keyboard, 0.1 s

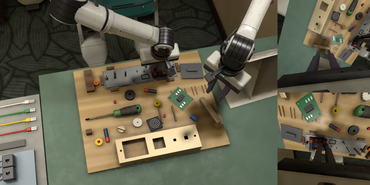R 87 1062 636, -5 98 20, -98 0 -21, 13. L 277 955 481, 0 100 0, -72 0 70, 34. Base. Camera 1904, 2 89 45, 100 -3 0

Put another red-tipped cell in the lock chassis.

R> z15
